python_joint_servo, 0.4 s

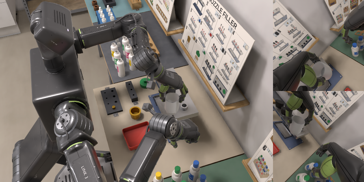R joints 118 86 -105 130 -95 66 -153, 391 -296 256, -1 0 -100, 94 35 -1, 45, tips 15 17 124, 24 77 125, 7 77 125, -10 40 65, -21 39 59. L joints 94 3 -79 103 60 -95 82, 421 -115 273, -1 -2 -100, -97 24 0, 49, tips 15 -15 124, 24 -79 125, 6 -79 125, -10 -43 56, -22 -42 51. Torso joints 389. Base. Camera 126 -814 1151, 15 66 -74, 96 -27 -5
right.servo_j([2.067, 1.496, -1.824, 2.271, -1.664, 1.152, -2.674])
right.gripper.move(0.045)
right.move_thumb(0.015, 0.017, 0.124)
right.move_index(0.024, 0.077, 0.125)
right.move_middle(0.007, 0.077, 0.125)
right.move_ring(-0.010, 0.040, 0.065)
right.move_little(-0.021, 0.039, 0.059)
left.servo_j([1.643, 0.053, -1.371, 1.794, 1.043, -1.665, 1.428])
left.gripper.move(0.049)
left.move_thumb(0.015, -0.015, 0.124)
left.move_index(0.024, -0.079, 0.125)
left.move_middle(0.006, -0.079, 0.125)
left.move_ring(-0.010, -0.043, 0.056)
left.move_little(-0.022, -0.042, 0.051)
torso.move(0.389)
base.move(0.000, 0.000, 0.000)

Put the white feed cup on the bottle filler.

right.servo_j([2.068, 1.497, -1.824, 2.272, -1.663, 1.153, -2.673])
right.move_ring(-0.010, 0.040, 0.066)
left.servo_j([1.657, 0.025, -1.384, 1.569, 1.014, -1.711, 1.452])
left.gripper.move(0.034)
left.move_thumb(0.016, -0.033, 0.121)
left.move_index(0.023, -0.070, 0.124)
left.move_middle(0.006, -0.069, 0.123)
left.move_little(-0.021, -0.041, 0.052)
